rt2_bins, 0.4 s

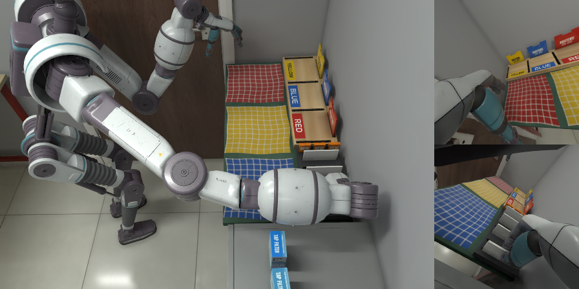R 681 -766 78, 1 0 -100, 44 90 0, 0, tips 21 47 153, 30 67 155, 6 68 154. L 654 -28 202, 0 0 -100, -100 0 0, 119, tips 21 14 152, 30 -130 154, 6 -130 154. Base. Camera 192 -1179 1125, 20 59 -78, 91 -41 -8

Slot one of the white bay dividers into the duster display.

0 128 128 136 128 129 129 254 128 128 128 128 128 128 128 128 128 128 128 128 128 128 128 0 128 128 128 128 128 128 128 128 128 128 128 128
